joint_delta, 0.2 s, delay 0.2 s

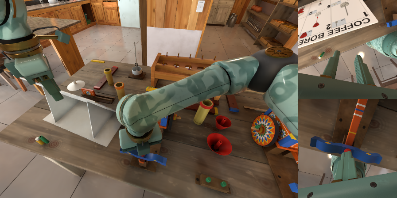R joints 104 7 -102 116 116 -93 122, 330 23 139, 1 0 -100, 25 -97 1, 0. L joints 121 59 -92 114 151 -126 49, 428 272 314, 0 0 -100, -79 -61 -1, 32. Torso joints 292. Base. Head 0 45. Camera 164 0 550, 71 0 -71, 0 -100 0

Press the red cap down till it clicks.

R509501502504507501501528 L502500500500502498501500 B500500500
